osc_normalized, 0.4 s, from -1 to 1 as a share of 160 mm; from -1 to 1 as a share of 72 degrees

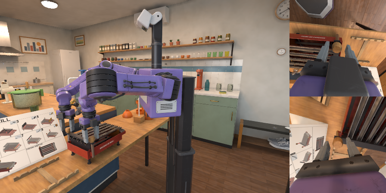R 593 -91 166, 0 0 -100, -93 36 0, 53. L 431 66 164, 0 0 -100, 77 64 0, 53. Base. Camera 295 850 540, -19 -96 -20, -98 20 -1

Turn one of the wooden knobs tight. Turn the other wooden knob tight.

[-0.216, -0.069, 0.484, 0.000, -0.001, 0.006, -0.14, -0.205, 0.101, 0.485, 0.000, 0.000, 0.000, -0.14, 0.000, 0.000, 0.000]
